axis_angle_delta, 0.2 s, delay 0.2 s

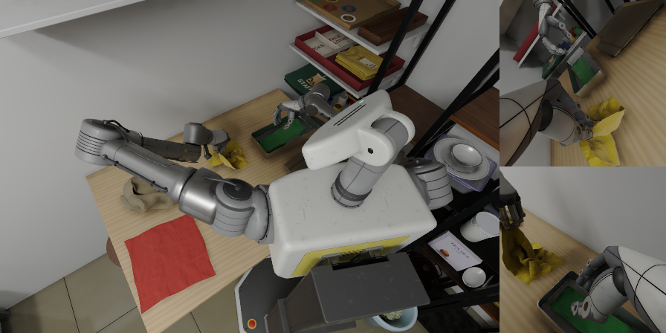R 645 -45 188, -18 22 -96, 78 63 0, 29, tips 15 28 134, 25 74 136, 7 73 135, -11 74 131. L 566 248 157, 18 9 -98, -46 89 0, 0, tips 17 -40 136, 25 -53 135, 6 -53 136, -12 -51 132. Base. Camera -163 246 1087, 55 -10 -83, -16 -99 2

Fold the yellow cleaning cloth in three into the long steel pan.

right position: 0.4 -0.6 -0.1; rotation: 0.74 0.54 -0.40 10.1; thumb: 0.0 0.0 0.0; index: 0.0 0.0 0.0; middle: 0.0 0.0 0.0; ring: 0.0 0.0 0.0
left position: 1.5 -1.5 5.6; rotation: -0.40 0.92 -0.02 3.2; thumb: 0.2 -1.6 -0.5; index: -0.3 0.9 -0.3; middle: 0.0 0.4 -0.2; ring: 0.0 0.0 0.0
base: 0.0 0.0 0.0
